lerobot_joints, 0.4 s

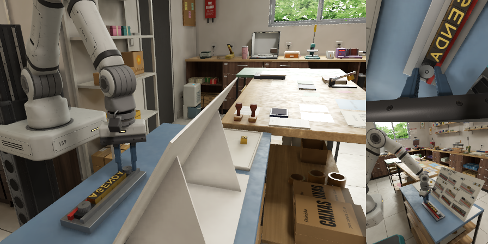R joints 14 31 113 0 36 39, 530 -120 43, 0 0 -100, -80 -60 0, 25. Torso joints 492. Base. Camera 956 -589 364, -45 83 -31, 88 47 -3
{"j1.pos": 14.4, "j2.pos": 31.1, "j3.pos": 113.3, "j4.pos": 0.1, "j5.pos": 35.6, "j6.pos": 38.7, "grip.pos": 23, "t1.pos": 492.4, "forward.pos": 0.0, "left.pos": 0.0, "turn_left.pos": 0.0}

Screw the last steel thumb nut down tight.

{"j1.pos": 14.2, "j2.pos": 31.4, "j3.pos": 112.9, "j4.pos": 0.1, "j5.pos": 35.4, "j6.pos": 85.1, "grip.pos": 16, "t1.pos": 492.4, "forward.pos": 0.0, "left.pos": 0.0, "turn_left.pos": 0.0}
